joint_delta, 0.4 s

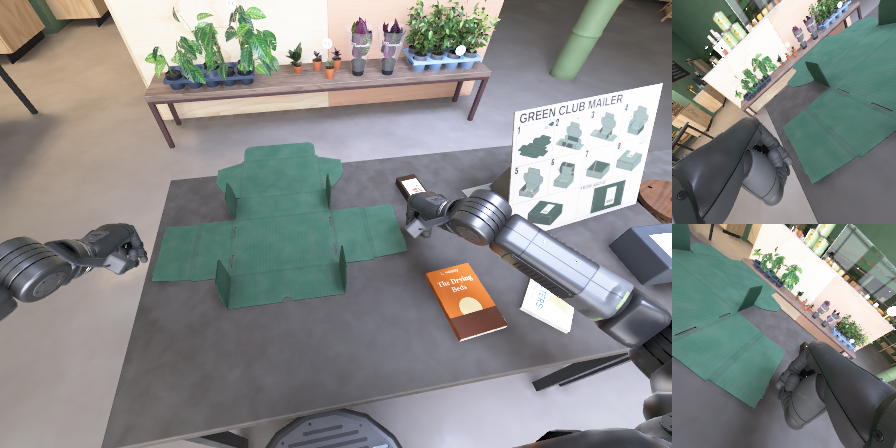R joints 24 52 -34 112 31 -58 38, 491 -266 51, 14 5 -99, 98 11 15, 0, tips 21 44 80, 17 48 125, 7 43 74, -10 40 66, -22 39 60. L joints 39 66 -53 105 43 -42 38, 506 327 52, 14 -5 -99, -98 15 -15, 0, tips 21 -44 80, 17 -48 124, 6 -44 74, -10 -40 67, -22 -39 60. Torso joints 290. Base. Head -10 48. Camera 89 -13 596, 63 -12 -77, -17 -98 1

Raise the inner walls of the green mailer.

R456495512461526592506500t500500500i500500500m500500500r500500500l500500500 L478491488444569593462500t500499501i500500500m500500500r500500501l500500500 B500500500
